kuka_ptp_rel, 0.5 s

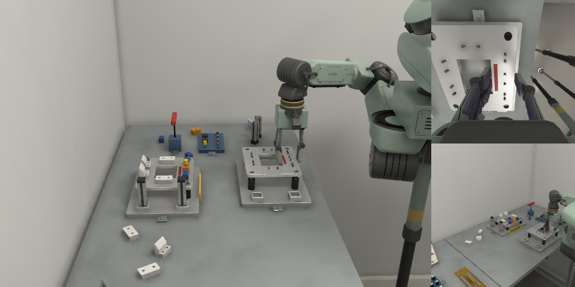R joints 97 103 -59 136 -58 101 -52, 481 -118 76, 0 0 -100, -99 -14 0, 44. Torso joints 569. Base. Camera 537 1150 669, 11 -91 -40, -99 -12 -1

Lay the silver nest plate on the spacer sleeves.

PTP_REL {A1 0.04, A2 -0.79, A3 -1.46, A4 0.99, A5 -1.47, A6 -0.73, A7 0.20}
GRIP(34.9)
